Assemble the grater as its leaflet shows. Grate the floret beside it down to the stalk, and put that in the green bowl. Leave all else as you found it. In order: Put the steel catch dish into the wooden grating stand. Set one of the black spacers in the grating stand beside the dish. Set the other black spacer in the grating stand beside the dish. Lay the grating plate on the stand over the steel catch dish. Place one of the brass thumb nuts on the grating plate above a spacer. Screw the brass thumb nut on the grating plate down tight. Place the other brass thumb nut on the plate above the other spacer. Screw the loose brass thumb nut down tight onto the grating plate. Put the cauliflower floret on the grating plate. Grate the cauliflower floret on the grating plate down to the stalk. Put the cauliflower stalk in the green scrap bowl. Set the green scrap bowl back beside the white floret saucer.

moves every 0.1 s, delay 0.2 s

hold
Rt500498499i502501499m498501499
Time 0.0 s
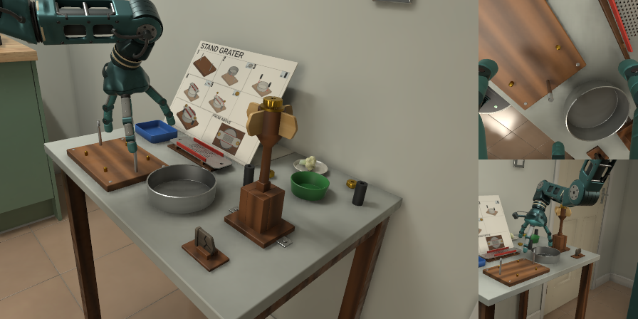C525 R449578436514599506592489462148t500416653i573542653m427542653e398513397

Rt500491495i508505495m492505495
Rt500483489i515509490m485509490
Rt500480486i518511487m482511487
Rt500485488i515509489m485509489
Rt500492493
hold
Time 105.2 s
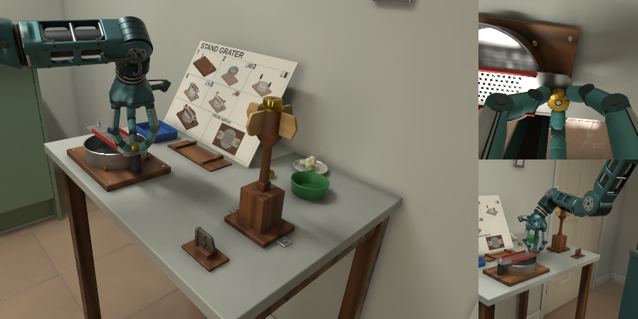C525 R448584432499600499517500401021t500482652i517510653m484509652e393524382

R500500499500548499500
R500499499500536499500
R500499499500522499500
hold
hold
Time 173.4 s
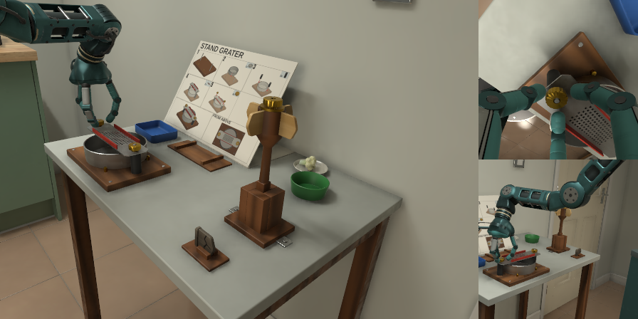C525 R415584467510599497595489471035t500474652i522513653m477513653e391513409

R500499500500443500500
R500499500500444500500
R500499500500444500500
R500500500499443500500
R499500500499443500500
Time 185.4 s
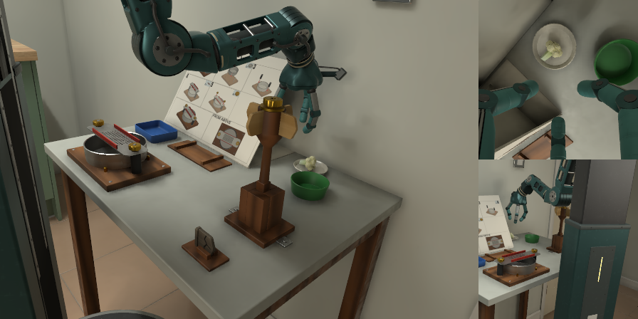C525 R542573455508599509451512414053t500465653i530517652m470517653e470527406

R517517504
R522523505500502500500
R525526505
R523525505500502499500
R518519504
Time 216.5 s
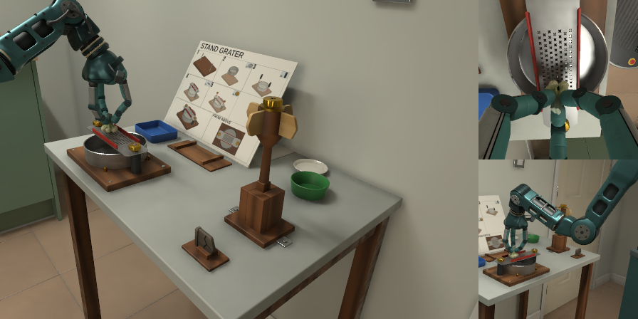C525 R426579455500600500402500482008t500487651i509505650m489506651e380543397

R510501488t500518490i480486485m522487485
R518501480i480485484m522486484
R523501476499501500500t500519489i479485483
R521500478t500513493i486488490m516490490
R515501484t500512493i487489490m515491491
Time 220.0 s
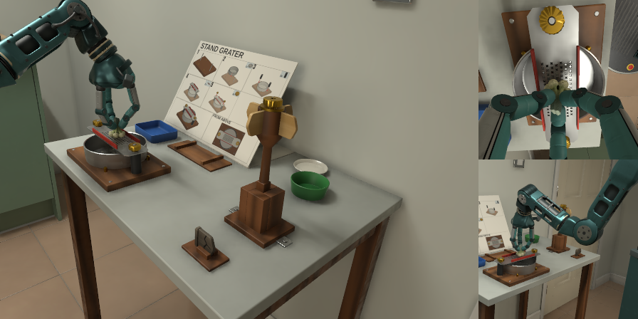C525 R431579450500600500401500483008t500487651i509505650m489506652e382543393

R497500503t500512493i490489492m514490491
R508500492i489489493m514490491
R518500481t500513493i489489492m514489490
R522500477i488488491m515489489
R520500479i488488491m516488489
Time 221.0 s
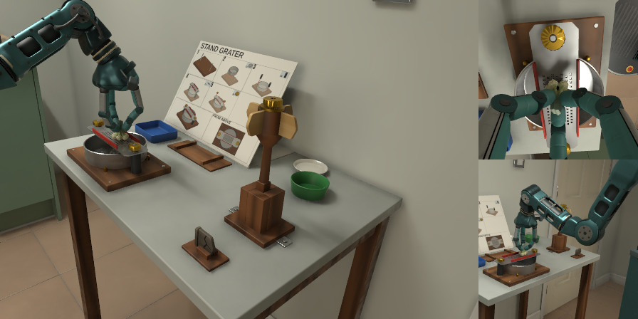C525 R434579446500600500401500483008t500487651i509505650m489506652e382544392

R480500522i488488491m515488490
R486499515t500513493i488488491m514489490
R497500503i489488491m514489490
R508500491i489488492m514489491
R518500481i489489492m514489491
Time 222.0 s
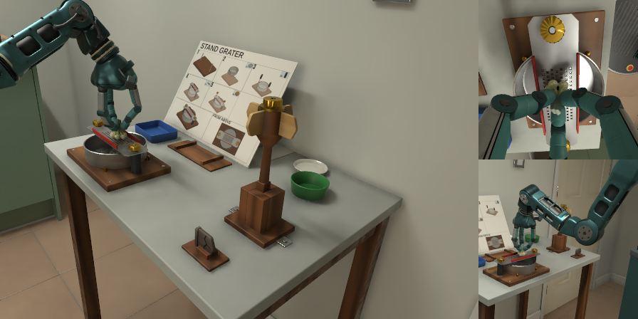C525 R435579446500600500401500483008t500487651i509505650m489506652e382544392

R483500519i489489492m513489491
R478500523t500514492i487487490m516487489
R480498522t500513493i489489492m514489491
R485496517i489489492m514489490
R492497509i489488492m514489490
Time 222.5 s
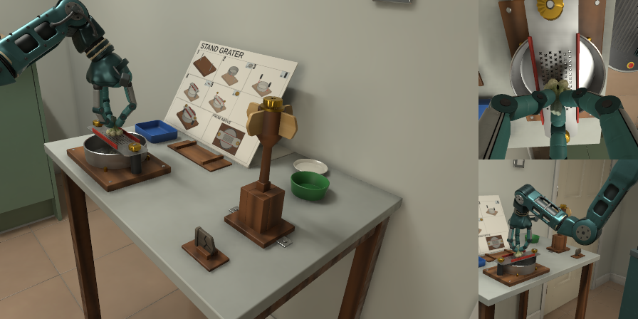C525 R428579453500600500401500483008t500487651i509505650m489506652e381543396

Ri489488492m514489490
Ri489488492m514488490
Ri489488492m514488490
Ri489488492m514488491
R501500499i489488492m514488491
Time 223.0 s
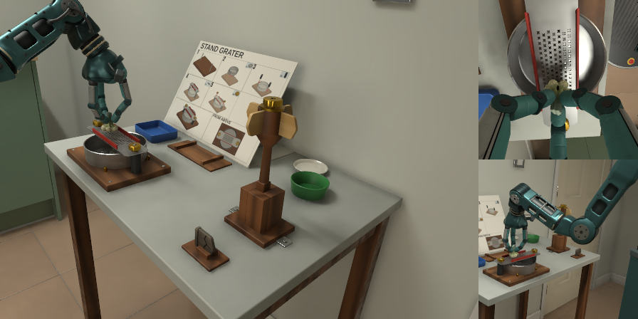C525 R426578455500600500401500483008t500487651i509505650m489506652e380542397

R505502494i489488492m514488490
R510503488i489488492m514488490
R517503481i490489492m514488490
R522501477i490489492m513489490
R520500479i490489492m513489490
R514500486i490489492m513488491
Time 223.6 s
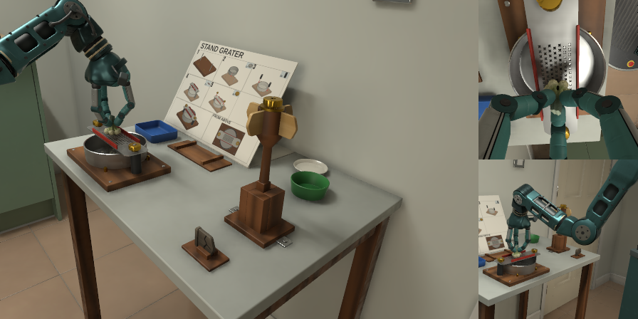C525 R430579451500600500401500483008t500487651i509505650m489506652e381543394

R503500497i489488492m514488491
R492500508t500514493i489488492m515488490
R482500518i489488491m515487489
R478500523i489488492m515488490
R480499522i489488492m514488490
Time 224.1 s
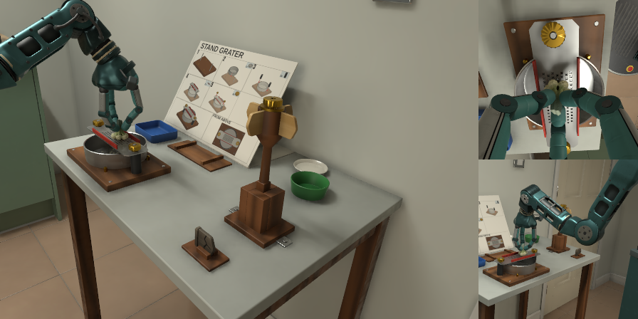C525 R434579446500600500401500483008t500487651i509505650m489506652e382544392

R486499515t500513493i489488492m514488490
R497500503i490489492m513488491
R508501492i490489492m513488491
R518500481i490489493m513488491
R522500476i490489493m513488491
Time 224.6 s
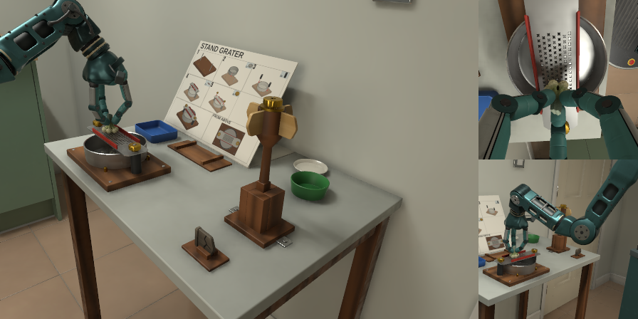C525 R427579455500600500401500483008t500487651i509505650m489506652e380543396

R520500478i490489493m513488491
R514500485i490489492m513488491
R503500497i489488491m514488490
R492500509i490489492m513489491
R482500519i491489493m513488491
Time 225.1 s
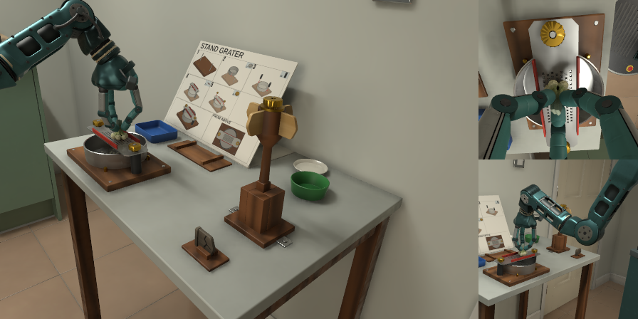C525 R436579445500600500401500483008t500487651i509505650m489506652e383544392

R478500523i490489493m513488491
R480499521i490489493m513488491
R486499515i490489493m513488491
R497500503i490489493m513488491
R508501492i490489493m512488491
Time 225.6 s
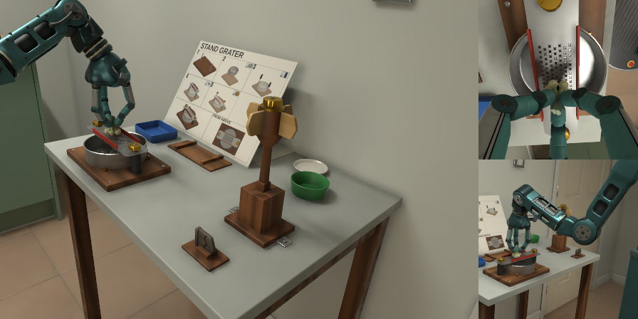C525 R428579453500600500401500483008t500487651i509505650m489506652e381543396

R518500481i491489493m512488491
R522500476i491489493m512488492
R520500478i491489493m512489492
R514500485i491489493m512489492
R503499497i491489493m512489492
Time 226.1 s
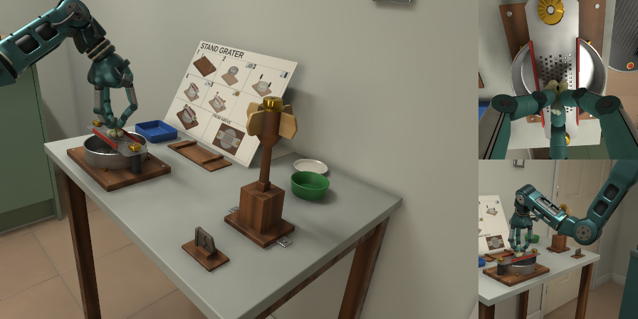C525 R432579449500600500401500483008t500487651i509505650m489506652e382543393

R492500508i491489493m512489492
R482500519i491489493m512489492
R478500523i491489493m512489492
R480499522i491489493m512489492
R486500515i491489493m512489492
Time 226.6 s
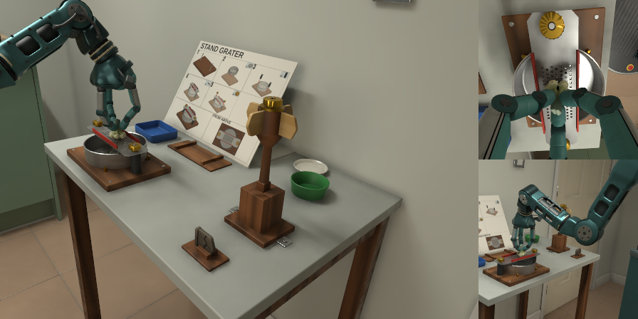C525 R431579450500600500401500483008t500487651i509505650m489507652e381543394

R497500503i491489493m512488492
R508500491i491489493m512488492
R518500481i491489493m512488492
R522500477i491489493m512488492
R520500479i491489493m512488492
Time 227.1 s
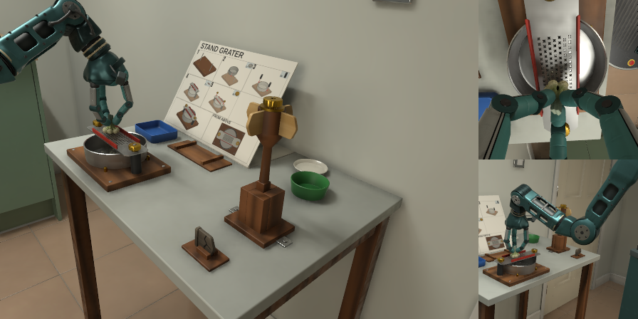C525 R429579452500600500401500483008t500487651i509505650m489507652e381543395

R514500485i491489493m512489491
R503500496i491489493m512489491
R492500508i491489493m511489492
R482500519i491489493m511489492
R478500523i491489493m512488492
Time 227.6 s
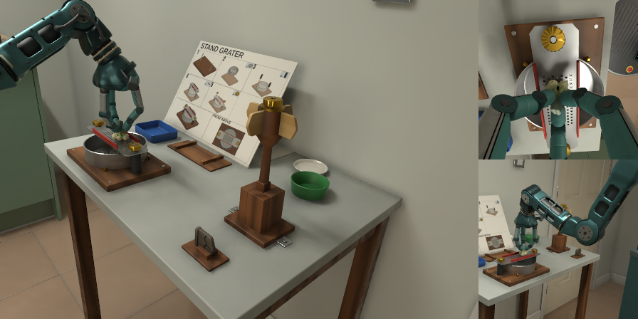C525 R436579445500600500401500483008t500487651i509505650m489506652e383544391

R480499522i491489493m512488492
R486499515i491489493m512488492
R497500503i491489493m512488492
R508501491i491489493m512488492
R518500481i491489493m512488492
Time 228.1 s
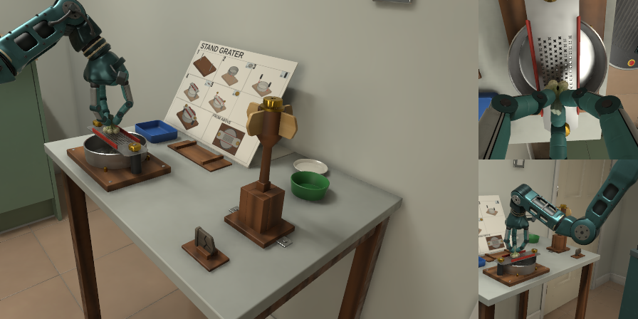C525 R426579455500600500401500483008t500487651i509505650m489507652e380543396

R522500477i491489493m512488491
R520499479i491489493m511488491
R514500485i492489493m511488492
R503500497i491489493m511488492
R492500508i491489493m512488492
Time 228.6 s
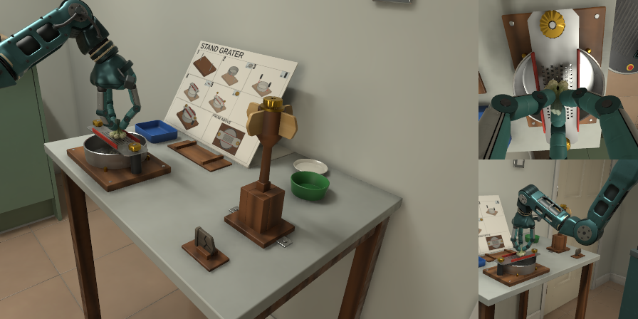C525 R434579447500600500401500483008t500487651i509505650m489506652e382544392

R482499518i491489493m512488492
R478499523i491489493m512488491
R480498522i491489493m512488491
R485496516i491489493m512488491
R492496508i491489493m512488492
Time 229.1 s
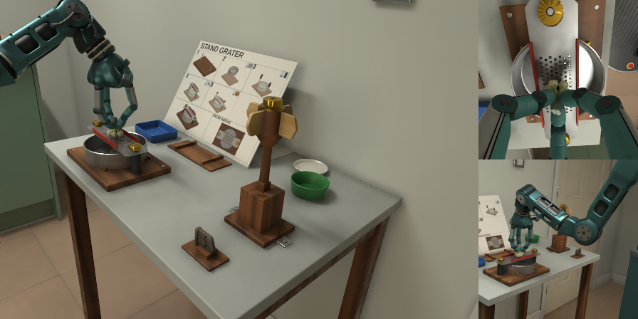C525 R430579451500600500401500483008t500487651i509505650m489507652e381543394

Ri491489493m512488492
Ri491489493m512488492
Ri491489493m512488491
R501500499i491489493m512488491
R505502495i491489494m512488492
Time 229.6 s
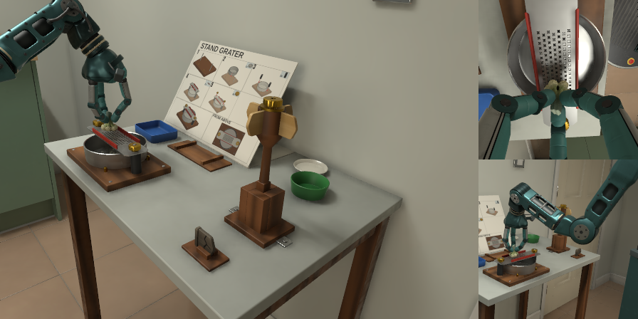C525 R426578455500600500401500483008t500487651i509505650m489507652e380542397

R511505489i491489494m512488492
R517504481i491489493m512488492
R521502477i491489493m512488492
R520500479i492489493m511488492
R514500485i492490493m511488492
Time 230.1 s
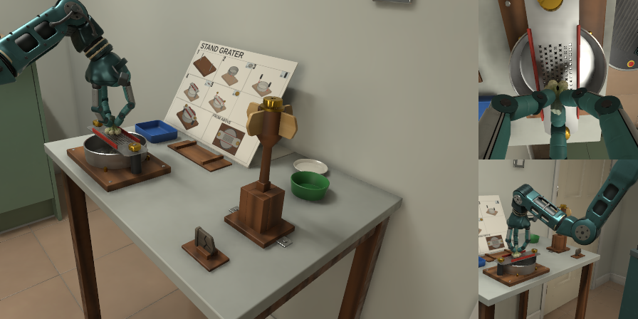C525 R430579451500600500401500483008t500487651i509505651m489507652e381543394

R503500497i492490494m511488492
R492500508i492490494m511488492
R482500518t500515492i489488492m514486490
R478501523t500516491i487486490m517485487
R480500523t500515492i489487491m515486489
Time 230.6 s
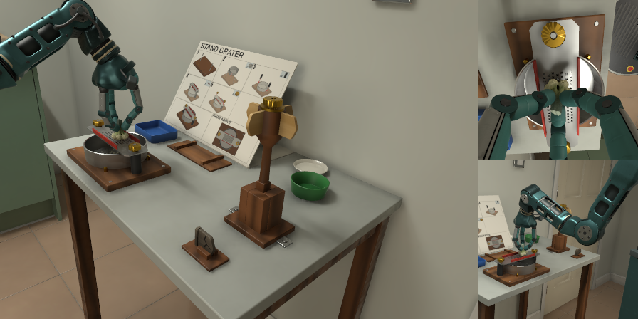C525 R435579446500600500401500483008t500487651i509505650m489507652e382544392

R486500516t500513493i492489493m512488491
R496500503i492489493m512488491
R507500491i492489493m512488491
R517500481i491489493m512487491
R522501476i490489493m513487491
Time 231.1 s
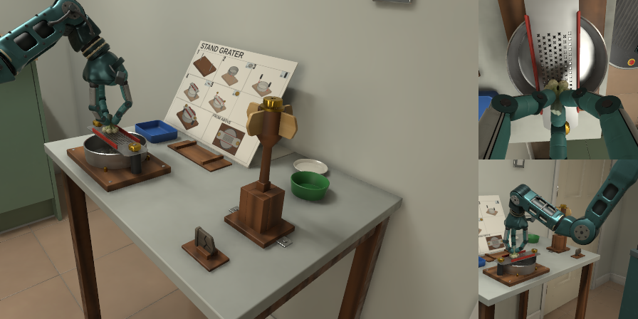C525 R427579454500600500401500483008t500487651i509505650m489506652e381543396

R521500479t500514492i490488492m513487490
R515500485i490488492m513487490
R503500497i490488492m513487490
R492500508i490488492m513487490
R482500519i490488492m513487490
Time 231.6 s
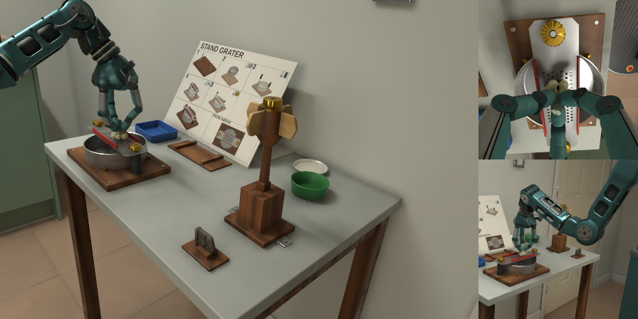C525 R436579445500600500401500483008t500487651i509505650m489506652e383544392

R478500523i490488492m513486490
R480500521i490488492m513486490
R486499515i490488492m514486490
R497500503i489488492m514486489
R508500492t500515492i489488492m514486489
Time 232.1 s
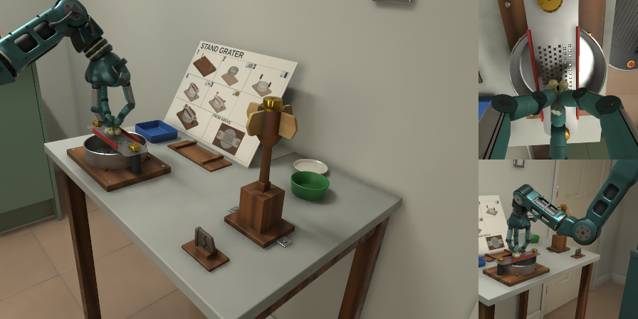C525 R427579454500600500401500483008t500487651i509505650m489506652e380543396

R518500481i489488492m514486489
R522500477i489488492m514486489
R520500478i489488492m514486489
R514500485t500514492i489488492m514486489
R503500497i490488492m514486489
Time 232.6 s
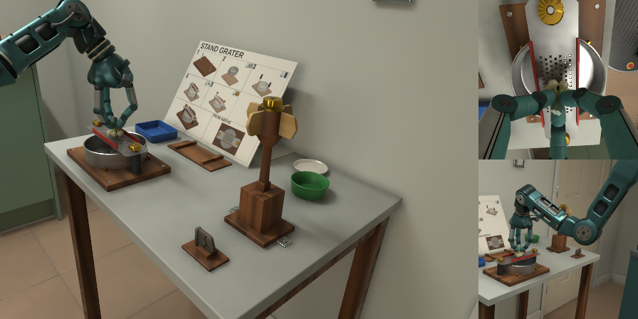C525 R432579449500600500401500483008t500487651i509505650m489506652e382543393

R492500509i490488492m514486489
R483499519i490488492m514486489
R478499523i489488492m514486489
R480500521i489488492m514486489
R486500515i489488492m514486489
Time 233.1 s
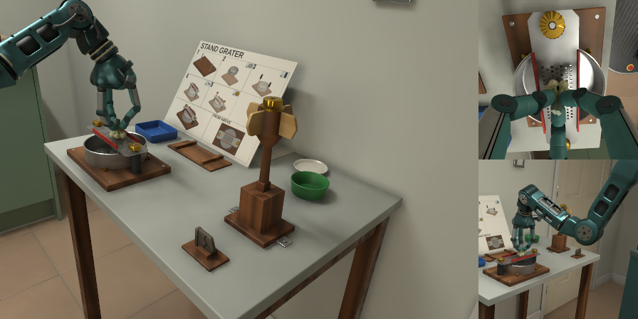C525 R432579449500600500401500483008t500487651i509505650m489506652e382543393

R497500503i489488492m514486489
R507500492i489488492m514486489
R517500481i490488492m514486489
R522500476i490488492m514486489
R521500478i490488492m514486489
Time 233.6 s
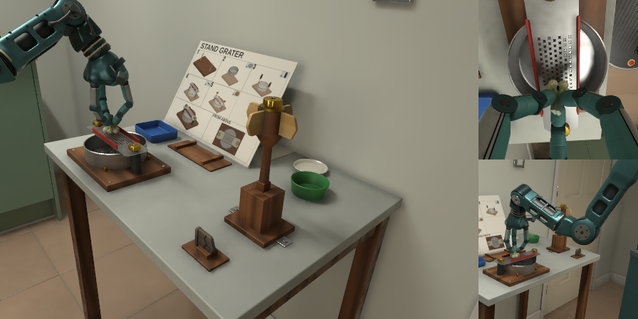C525 R429579453500600500401500483008t500487651i509505650m489506652e381543395

R514500485i489488492m514486489
R503500497i489488492m514486489
R492500508i489488492m514486489
R482500519i490488492m514486489
R478500523i490488492m514486489
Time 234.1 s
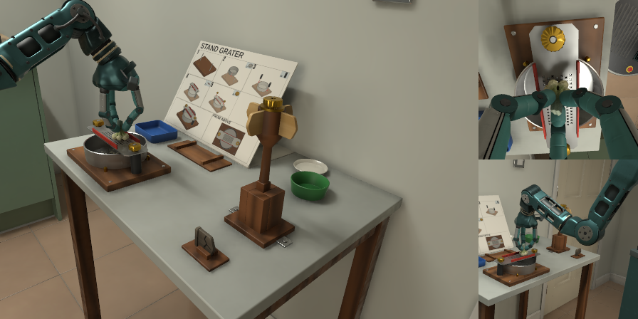C525 R436579445500600500401500483008t500487651i509505650m489506652e383544392

R480499522i490488492m514486489
R486499515i489488492m514486489
R497500503i489488492m514486489
R508501491i490488492m514486489
R518500481i490488492m514486489
